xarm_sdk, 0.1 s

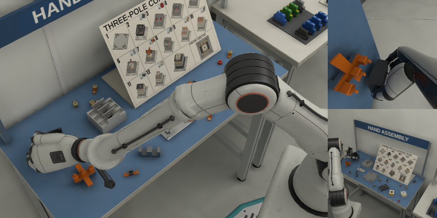R 816 218 50, 62 -51 -60, 64 77 0, 60, tips 22 10 177, 21 121 178, 9 61 96, -14 57 86, -30 58 77. Base. Camera 198 679 1115, 28 -55 -79, -89 -45 0
arm.set_servo_cartesian([815.8, 217.5, 50.0, -179.7, 53.3, 140.6])
arm.set_gripper_position(375)
arm.move_thumb(22.0, 9.9, 176.8)
arm.move_index(21.4, 121.3, 178.2)
arm.move_middle(8.6, 61.3, 96.3)
arm.move_ring(-13.7, 57.3, 85.8)
arm.move_little(-29.9, 57.6, 77.4)
base.move(0.0, 0.0, 0.0)

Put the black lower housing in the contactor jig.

arm.set_servo_cartesian([811.8, 221.4, 58.2, -180.1, 48.5, 137.8])
arm.set_gripper_position(285)
arm.move_thumb(22.5, 28.2, 175.9)
arm.move_index(22.5, 103.3, 177.2)
arm.move_middle(9.6, 61.3, 93.1)
arm.move_ring(-13.8, 58.1, 82.9)
arm.move_little(-29.8, 58.3, 75.3)
base.move(-0.2, 0.0, 0.0)
